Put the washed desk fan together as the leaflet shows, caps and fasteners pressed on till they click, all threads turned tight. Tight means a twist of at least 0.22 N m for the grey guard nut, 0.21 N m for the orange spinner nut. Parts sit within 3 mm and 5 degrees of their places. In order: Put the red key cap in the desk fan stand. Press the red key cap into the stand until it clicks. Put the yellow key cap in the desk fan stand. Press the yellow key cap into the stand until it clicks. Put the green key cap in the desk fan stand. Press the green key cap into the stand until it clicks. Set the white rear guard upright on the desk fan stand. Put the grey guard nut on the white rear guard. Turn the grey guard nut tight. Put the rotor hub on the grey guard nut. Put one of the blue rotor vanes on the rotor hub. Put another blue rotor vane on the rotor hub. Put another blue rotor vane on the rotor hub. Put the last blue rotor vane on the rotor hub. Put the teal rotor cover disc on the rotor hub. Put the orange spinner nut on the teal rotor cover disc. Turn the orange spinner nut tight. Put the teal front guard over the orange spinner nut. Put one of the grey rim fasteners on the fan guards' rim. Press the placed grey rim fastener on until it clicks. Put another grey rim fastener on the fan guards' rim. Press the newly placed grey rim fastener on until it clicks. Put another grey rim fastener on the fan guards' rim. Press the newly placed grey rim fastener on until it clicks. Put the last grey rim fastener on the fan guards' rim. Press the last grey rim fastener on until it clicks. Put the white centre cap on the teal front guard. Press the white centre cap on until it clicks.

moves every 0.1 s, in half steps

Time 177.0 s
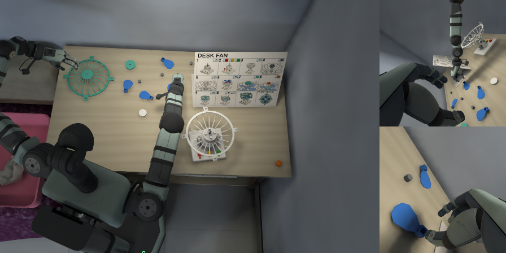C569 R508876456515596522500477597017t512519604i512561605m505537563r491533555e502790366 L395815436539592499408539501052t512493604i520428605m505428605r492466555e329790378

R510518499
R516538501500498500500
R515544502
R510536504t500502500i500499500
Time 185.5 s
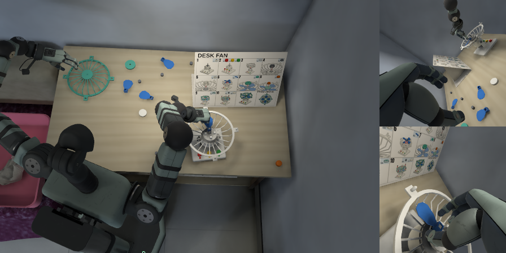C569 R532843397509600501596491527017t513519604i513561605m505536562r491534555e506751343 L395815436539592499408539501052t512493604i520428605m505428605r492466555e329790379

R399510572497462493500
R399518572497460493500
R400524570500458493500
R401530568500458493500t500501500i500499500
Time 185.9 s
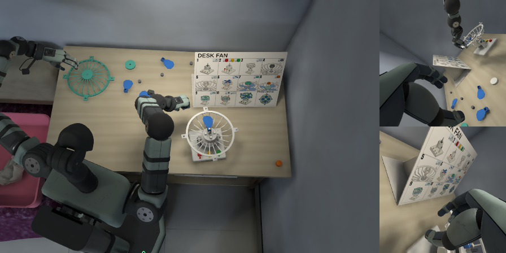C569 R510846413515599502583486553017t513519604i513561605m505537562r491534556e492756351 L395815436539592499408539501052t512493604i520428605m505428605r492466555e329790379

R402536567500458493500e458550542
R401540568501458491500t500499500i499500500e482568548
R405548566502458492500e496580549
R409554564502460492500e495590546
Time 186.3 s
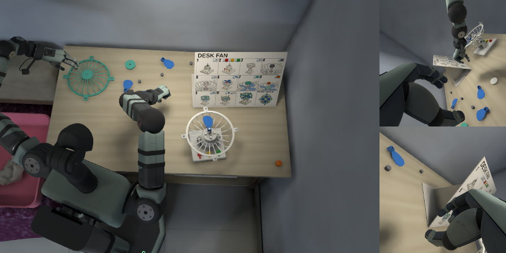C569 R489855428520598507562482576017t513518604i513560605m505537562r491534556e486769360 L395815436539592499408539501052t512493604i520428605m505428605r492466555e329790379

R417560559504464493500e494600543
R425566550503468495500e494602536
R445564536502474497500e496590526
R467556522504482498500e499572516
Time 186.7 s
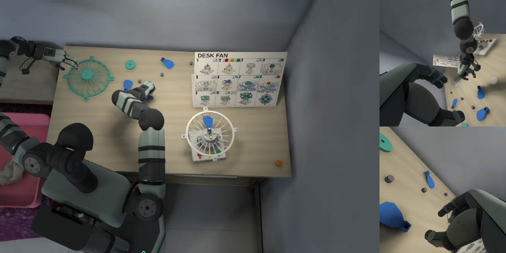C569 R474869439522597513542479588018t513518604i512561605m505537562r491534556e485788368 L395815436539592499408539501052t512493604i520428605m505428605r492466555e329789378

R485540509503490499500e504552509
R493526503503494499500e501534506
R498516499e502520501
R499510497502498501500
